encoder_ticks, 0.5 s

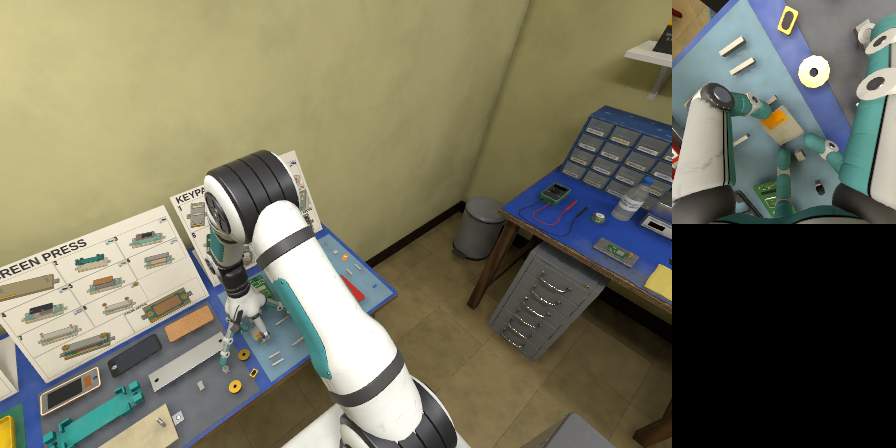R joints -5 46 104 0 46 0, 508 37 10, -28 -2 -96, 96 8 -28, 53, tips 0 -36 137, 112 -36 129, 20 27 135, -21 27 135, -110 -35 132. Torso joints 741. Base. Camera 8 138 850, 58 -43 -69, -60 -80 0
1996,2572,3231,2049,2571,2046,53,0,-36,137,112,-36,129,20,27,135,-21,27,135,-110,-35,132,741,0,0,2048

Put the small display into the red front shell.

1997,2580,3228,2053,2573,2045,50,0,-32,134,112,-36,129,19,26,134,-18,26,134,-113,-36,129,740,0,0,2048
